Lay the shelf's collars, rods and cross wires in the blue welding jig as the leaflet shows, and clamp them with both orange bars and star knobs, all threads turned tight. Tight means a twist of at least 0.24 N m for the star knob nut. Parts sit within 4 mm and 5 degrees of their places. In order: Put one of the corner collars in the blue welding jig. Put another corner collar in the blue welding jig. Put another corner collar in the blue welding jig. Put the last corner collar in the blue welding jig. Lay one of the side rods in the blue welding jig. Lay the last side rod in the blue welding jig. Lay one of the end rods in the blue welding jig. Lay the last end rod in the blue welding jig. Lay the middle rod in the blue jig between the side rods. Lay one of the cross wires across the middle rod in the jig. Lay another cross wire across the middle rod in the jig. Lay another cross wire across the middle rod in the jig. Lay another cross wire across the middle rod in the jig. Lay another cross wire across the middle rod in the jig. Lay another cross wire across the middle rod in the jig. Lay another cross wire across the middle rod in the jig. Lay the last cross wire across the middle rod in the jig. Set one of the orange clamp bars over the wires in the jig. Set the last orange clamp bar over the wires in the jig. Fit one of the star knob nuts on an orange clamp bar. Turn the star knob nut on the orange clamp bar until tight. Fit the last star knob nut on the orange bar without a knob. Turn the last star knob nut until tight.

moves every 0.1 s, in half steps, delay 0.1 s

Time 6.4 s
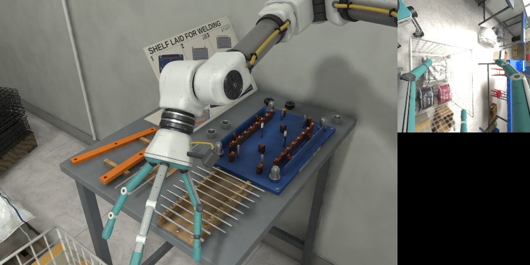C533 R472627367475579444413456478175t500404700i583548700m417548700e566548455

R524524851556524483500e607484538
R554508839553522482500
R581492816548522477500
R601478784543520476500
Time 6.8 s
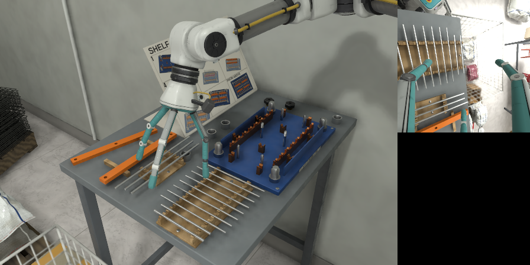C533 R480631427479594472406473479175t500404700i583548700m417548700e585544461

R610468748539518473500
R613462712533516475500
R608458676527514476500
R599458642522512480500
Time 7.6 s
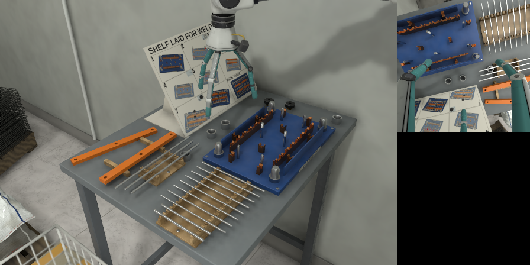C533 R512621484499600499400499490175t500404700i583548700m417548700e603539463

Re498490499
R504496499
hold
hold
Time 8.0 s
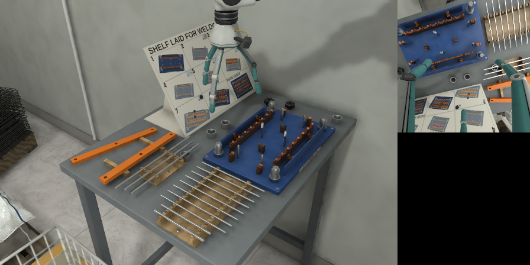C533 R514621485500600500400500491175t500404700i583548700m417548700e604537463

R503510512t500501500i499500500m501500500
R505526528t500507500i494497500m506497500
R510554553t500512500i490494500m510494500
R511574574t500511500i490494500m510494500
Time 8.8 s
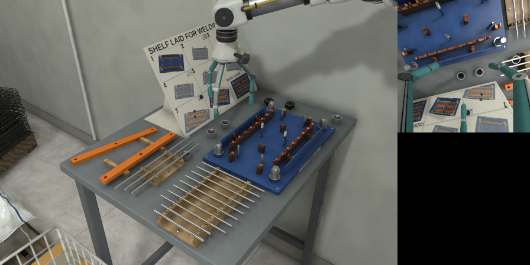C533 R516641503500600499400500491135t500426700i564537700m436537700e595541463

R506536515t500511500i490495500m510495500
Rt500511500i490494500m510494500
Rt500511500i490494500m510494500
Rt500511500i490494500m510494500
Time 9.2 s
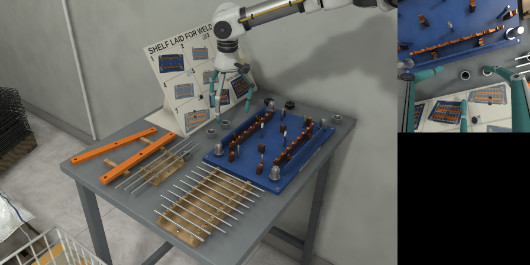C533 R516646505500600500400500491106t500441700i552530700m448530700e594542462

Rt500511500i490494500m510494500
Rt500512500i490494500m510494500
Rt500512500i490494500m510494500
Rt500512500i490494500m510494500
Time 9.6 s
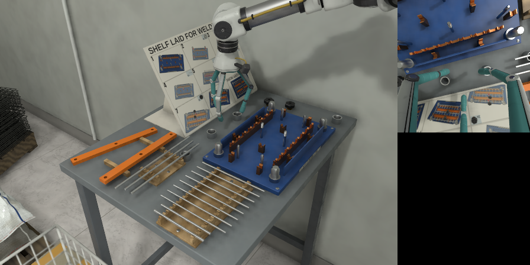C533 R516646505500600500400500491076t500456700i539523700m461523700e594542462

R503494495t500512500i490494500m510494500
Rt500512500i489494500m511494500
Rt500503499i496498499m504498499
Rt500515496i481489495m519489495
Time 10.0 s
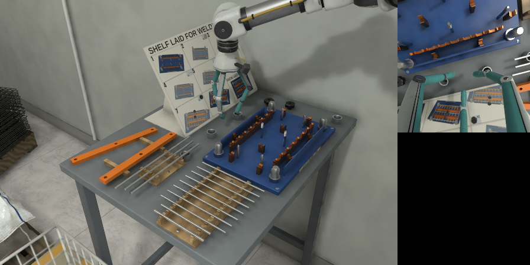C533 R516646505500600500400500491049t500470700i527516700m473516700e594542462

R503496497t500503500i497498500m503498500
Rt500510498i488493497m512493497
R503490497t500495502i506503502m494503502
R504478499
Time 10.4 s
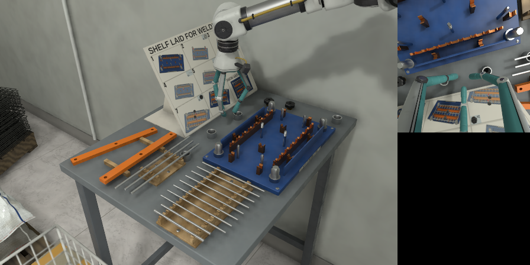C533 R517646505500600500400500491027t500478698i517510697m483510697e594542462

R508468506
R520464522
R533470539
R545486554
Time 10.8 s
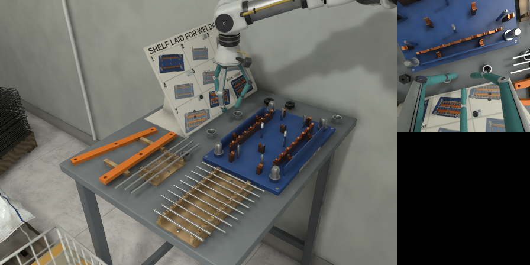C533 R519641508500600500400500491041t500473699i523513699m477513699e596541463

R546506558
R540532550500498500500
R530548536
R519552518
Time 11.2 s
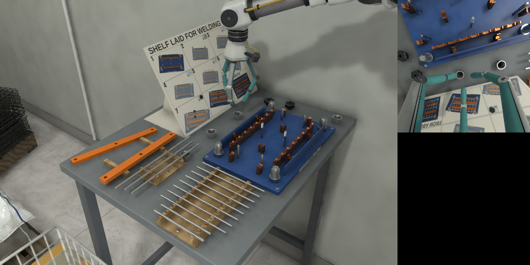C533 R526645517500600499401500490041t500473699i523513699m477513699e595542463

R510540508502500499500
R506522500
R503508497
hold
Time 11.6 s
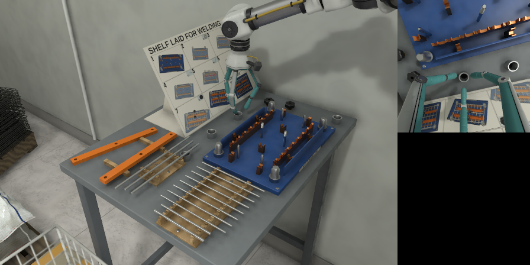C533 R527651519500600500401500490041t500473699i523513699m477513699e593543462

hold
hold
R503506495
R503516495
R503526495
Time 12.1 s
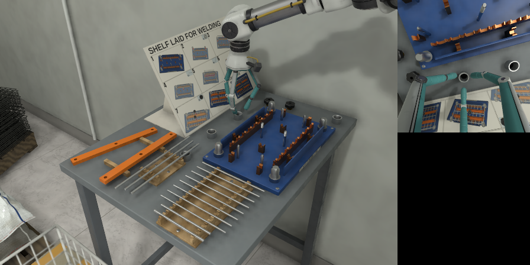C533 R527652519500600500401500490041t500473699i523513699m477513699e593544462

R503528495
R503522495
R503514495
R501506498
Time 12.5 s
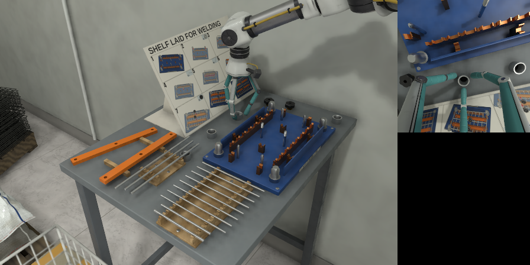C533 R527657519500600500401500490041t500473699i523513699m477513699e591545462

hold
hold
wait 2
Rt500503501i497498501m503498501
hold
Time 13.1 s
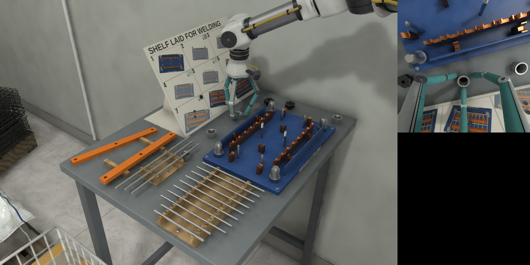C533 R526658519500600500401500490041t500473699i523513699m477513699e591545462

Rt500503501i497498501m503498501
Rt500504501i496498501m504498501
Rt500504501
Rt500505500i496498500m504498500
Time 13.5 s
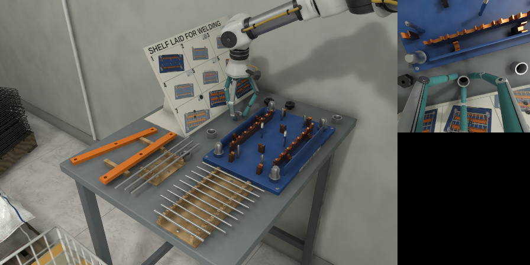C533 R526658519500600500401500490031t500478701i519511701m481511701e591545462

Rt500506500i495497500m505497500
Rt500507499m505497500
hold
Rm506497499
Ri495497499m506496499
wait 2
R503480495
R505462495500498500500
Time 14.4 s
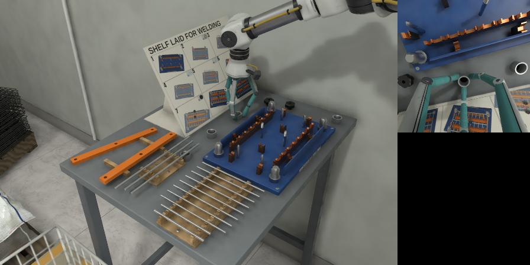C533 R527657519500600500401500490026t500481702i517510702m483510702e591545462

R510440497500490500500
R518432497500478500500
R537434501500458500500
R558444501500438500500
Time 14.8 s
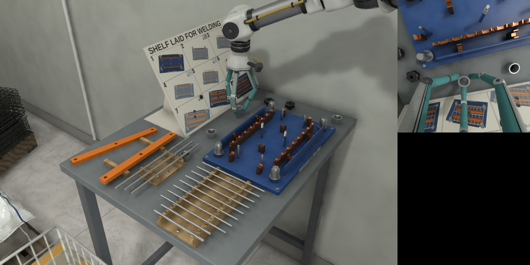C533 R528649519500600500402500482027t500481702i517511702m483510702e597541463

R577458503500422500500
R588470504498412501500e560476499
R594484504498408501500
R594490504498412501500
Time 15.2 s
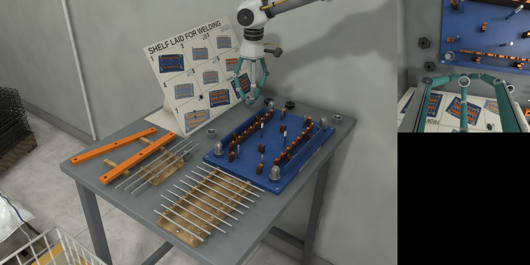C533 R541642520500600500420500441027t500481702i517511702m483510702e609535462

R585494502500430500500
R568494501499452498500
R541496500500474500500
hold
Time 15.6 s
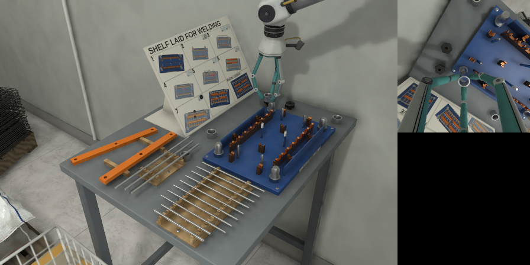C533 R554641520500600500449500414027t500481702i517511702m483510702e617531461

R506498498500496500500
hold
hold
R499502496
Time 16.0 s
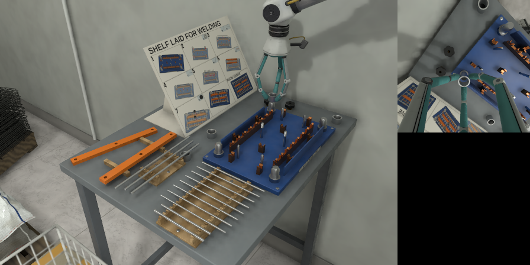C533 R555642521500600500452500413027t500481702i517511702m483510702e617531461

R499508496
R499518496
R499526498502500499500
R501532498
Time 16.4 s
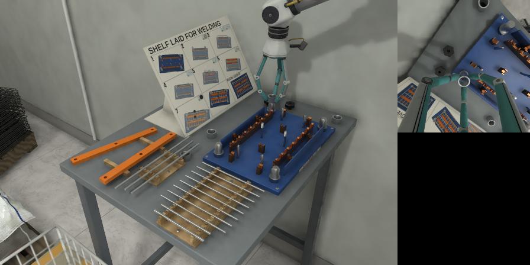C533 R555644521500600500451500413027t500481702i517511702m483510702e616531462

R501534498
R501528496
R501518496
R501508498
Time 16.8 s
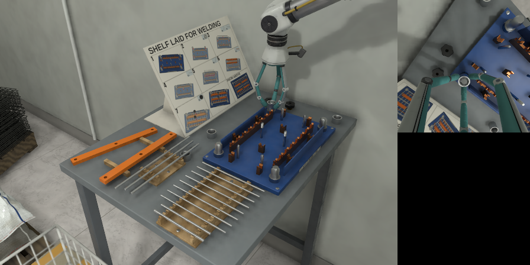C533 R555650521500600500452500413027t500481702i517511702m483510702e614533462

hold
hold
hold
Rt500497499i505503500m495503500
hold
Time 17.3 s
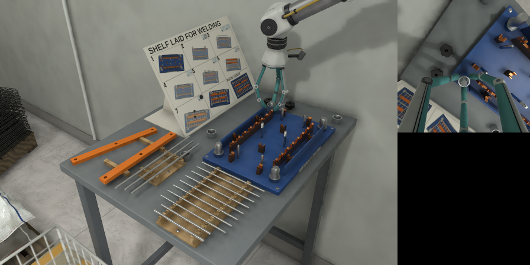C533 R555651521500600500451500413027t500481702i518511702m483510702e613533462

Rt500497499
Rt500496499i503501499m497502499
Rt500496500m498501499
Rt500495500i501500499m498501499
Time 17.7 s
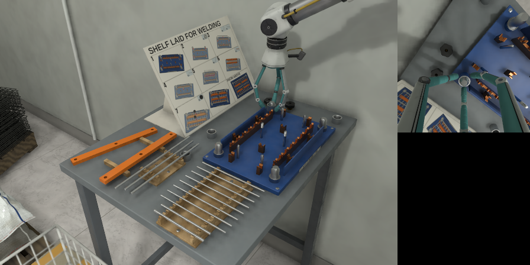C533 R555651521500600500451500413038t500476700i523514702m478513702e613533462

Rt500497500i500500499m499500499
Rt500499499m499500498
Rm500499498
Ri500500499m500500499
hold
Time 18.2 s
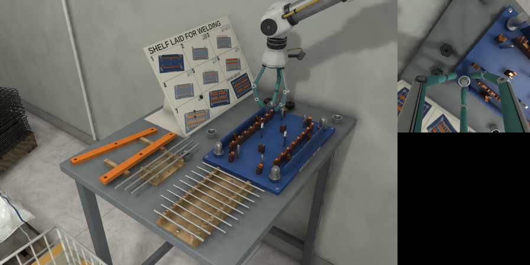C533 R555651521500600500451500413040t500473699i523513700m477513699e613533462

hold
R503480495
R505464495500502500500
R521452492500508500500
R544456486500518500500
R583466476500534500500
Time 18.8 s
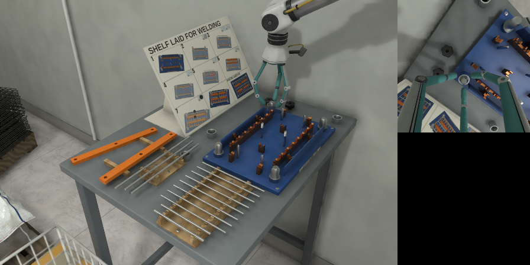C533 R556645520500600500449500414041t500473699i523513700m477513699e618530461

R616476470500552500500
R641486463498570501500e586452471
R649492461498580501500e584454466
R651498461498584501500e579456463
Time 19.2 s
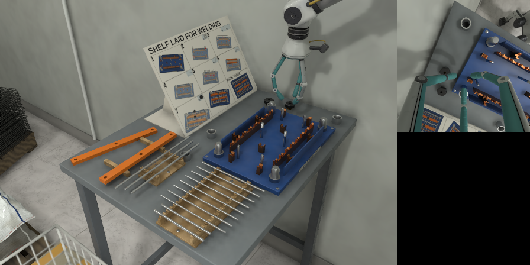C533 R576642515500600500425501434041t500473699i523513700m477513699e633520456

R647502462500582500500e567460464
R631514464500572500500
R608530470500558500500
R571544479498540501500
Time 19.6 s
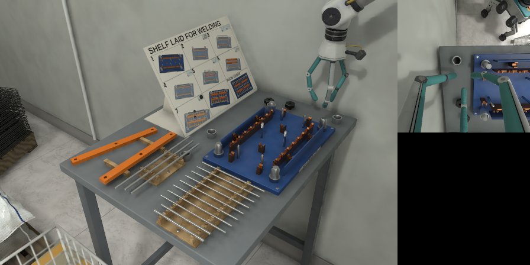C533 R600643509500600501403500475041t500473699i523513700m477513699e644512449

R538546488498524499500
R515534494499512498500
hold
hold
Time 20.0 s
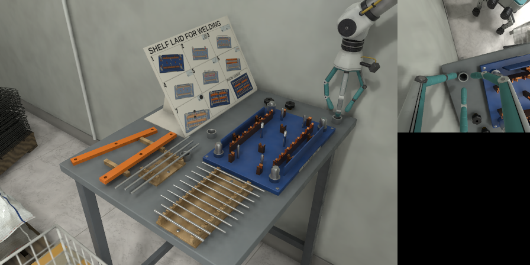C533 R607651507500600500401500490041t500473699i523513700m477513699e644514450

R499496496500500500500
hold
hold
R498508499
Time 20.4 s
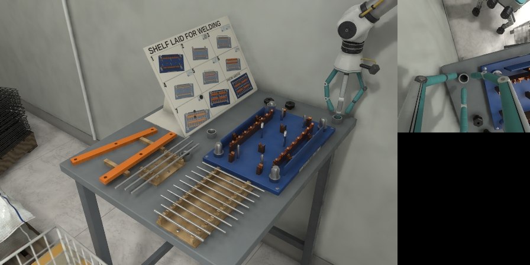C533 R607651507500600500401500490041t500473699i523513700m477513699e644514450

R496518501
R496528501
R498530501
R497524497
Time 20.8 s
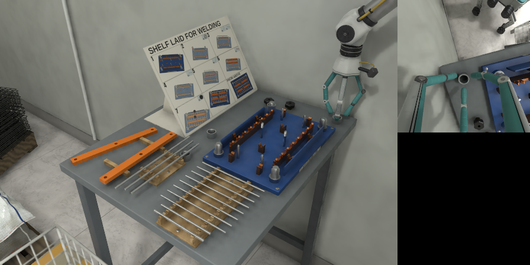C533 R607655508500600499401500490041t500473699i523513700m477513699e642516451

R497516497
hold
R499502498
hold
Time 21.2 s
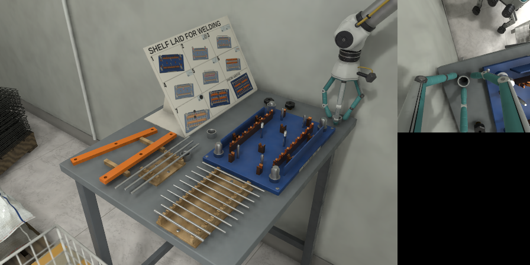C533 R607657508500600500401500490041t500473699i523513700m477513699e641517452

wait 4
R497498497
hold
hold
hold
Rt500504501i496498501m504498501
Rt500503501i497498501m503498501
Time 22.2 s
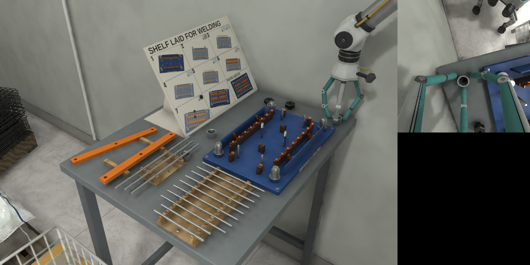C533 R606658508500600500401500490039t500474700i522513700m478513700e641518452

Rt500503501i497498501m503498501
Rt500504501i496498501m504498501
Rt500504501i496497501m504497501
Rt500505500i495497500m505497500
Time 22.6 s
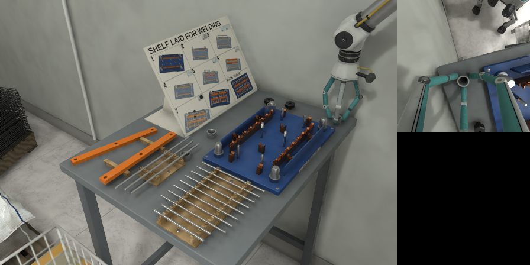C533 R606658508500600500401500490029t500479701i518510701m482510701e641518452

Rt500507499i494496499m506496499
Rt500507499i493496499m507496499
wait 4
R497480497
R497462497
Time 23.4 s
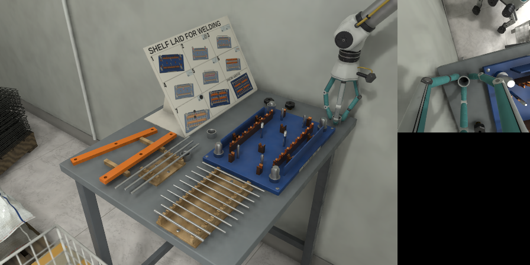C533 R606657508500600500401500490026t500481702i517510702m484510702e641517452

R494442493502492499500
R490432486500482500500
R473434470500462500500
R457444453500446500500
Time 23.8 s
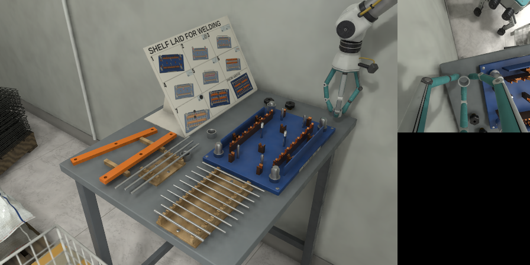C533 R605647506500600500402500480026t500481702i517510702m484510702e645512448

R438460436500430500500
R427472428500426500500
R435484434500438500500
R449492449500456500500
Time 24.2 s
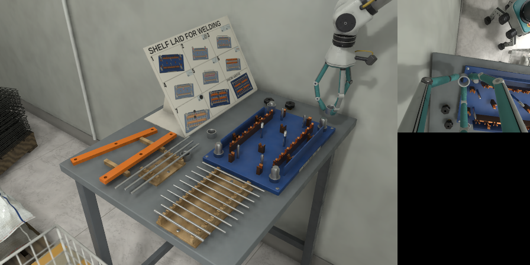C533 R594642496500600500418500443026t500481702i517510702m484510702e645508447

R472496470
R486498485499490502500
hold
hold
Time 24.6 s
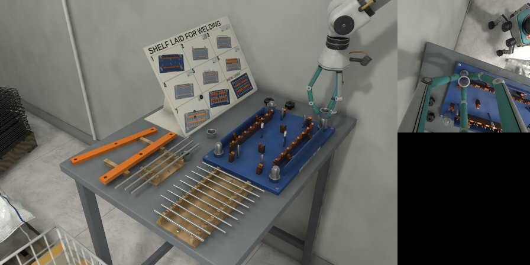C533 R590642492500600500424500435026t500481702i517510702m484510702e645508447

hold
R499502498
R501508498501500498500
R501520498
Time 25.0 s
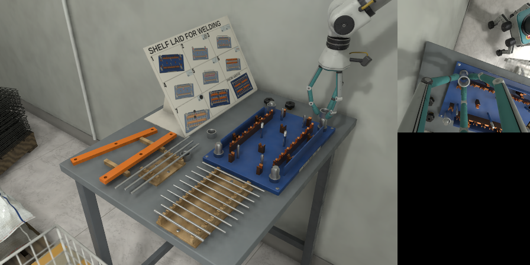C533 R590642492500600500424500435026t500481702i517510702m484510702e645508447

R499528498
R499534498
R499534498
R501528498
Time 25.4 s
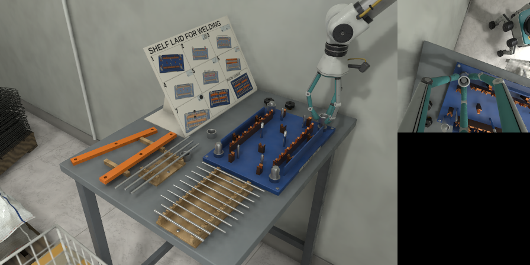C533 R590648492500600500424500435026t500481702i517511702m484510702e642510449

R499520498
hold
hold
hold
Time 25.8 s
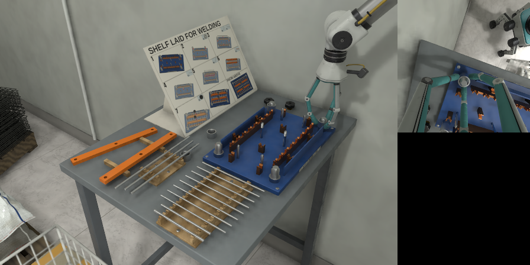C533 R590651492500600500424500435026t500481702i517511703m484510702e641511450

R501498496t500496499i505503500m495503500
Rt500497499
Rt500497499i505503500m495503500
Rt500495499i503501499m497502499
Rm498501499
